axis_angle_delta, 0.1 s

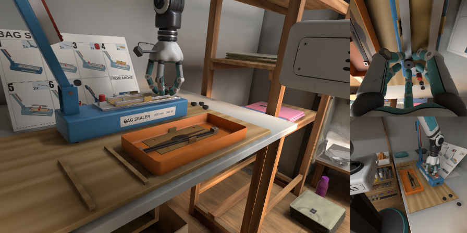R 580 83 113, 0 0 -100, 57 -82 0, 36, tips 0 -26 146, 25 -8 147, 15 21 147, -15 21 146, -25 -8 146. Base. Camera 34 494 264, 72 -61 -33, -63 -78 6

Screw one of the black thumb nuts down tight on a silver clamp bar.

position: -0.1 0.0 0.0; rotation: 0.00 0.00 1.00 27.0; gripper: 3.6; thumb: 0.0 0.0 0.0; index: -0.1 0.0 -0.1; middle: 0.0 0.0 -0.1; ring: -0.1 0.1 0.0; little: 0.0 0.0 0.0
base: 0.0 0.0 0.0
